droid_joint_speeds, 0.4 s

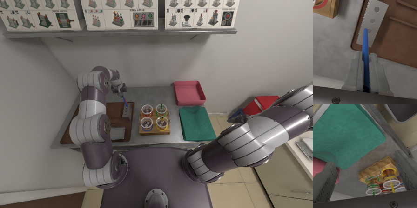R joints 66 22 24 98 23 51 -141, 262 -471 307, 19 31 -93, -85 53 1, 94. L joints 6 38 23 67 0 46 1, 569 245 291, 10 1 -99, -13 99 0, 11. Torso joints 901. Base. Camera 16 -4 927, 59 -2 -81, -4 -100 0

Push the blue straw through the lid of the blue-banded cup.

[-0.01, 0.00, 0.00, 0.00, 0.00, 0.00, 0.01, 0.00, -0.31, -0.66, 0.20, 0.62, -0.04, -0.16, 0.34, 0.90, 0.000, 0.000, 0.000, 0.000]
